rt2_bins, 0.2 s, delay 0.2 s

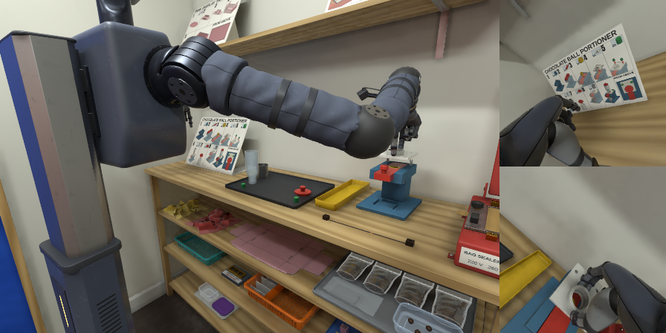R 592 -516 185, 0 1 -100, 100 -2 0, 39, tips 15 19 124, 23 74 126, 5 73 125, -10 42 56, -22 42 51. L 470 318 249, 0 0 -100, -95 -31 -1, 72, tips 15 12 123, 15 -105 123, 6 -44 74, -10 -40 66, -21 -39 60. Base. Camera -290 -613 348, 77 58 -25, 59 -81 -4

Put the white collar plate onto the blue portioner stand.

0 128 127 122 130 127 128 190 128 128 128 128 128 128 128 128 128 128 128 128 128 128 128 128 128 128 128 128 128 63 128 128 128 128 128 128 128 128 128 128 128 128 128 128 128 128 128 128
